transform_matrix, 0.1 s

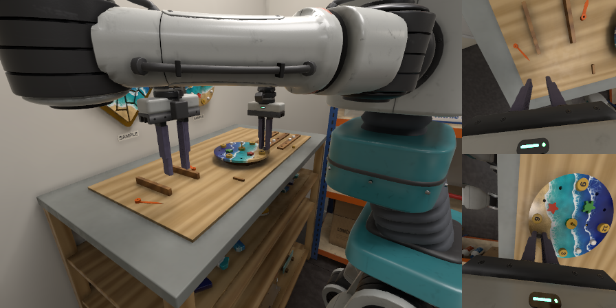R 443 -132 60, 0 0 -100, 99 15 0, 14. L 419 285 121, 0 0 -100, -2 -100 0, 37. Base. Camera -15 566 334, 63 -69 -35, -75 -67 -2
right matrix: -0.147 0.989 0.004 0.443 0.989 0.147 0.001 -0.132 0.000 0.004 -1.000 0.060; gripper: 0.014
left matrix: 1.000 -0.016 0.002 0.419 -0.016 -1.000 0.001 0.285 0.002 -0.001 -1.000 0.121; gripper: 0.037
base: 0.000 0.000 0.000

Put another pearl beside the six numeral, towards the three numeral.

right matrix: -0.147 0.989 0.004 0.444 0.989 0.147 0.001 -0.132 0.000 0.004 -1.000 0.058; gripper: 0.000
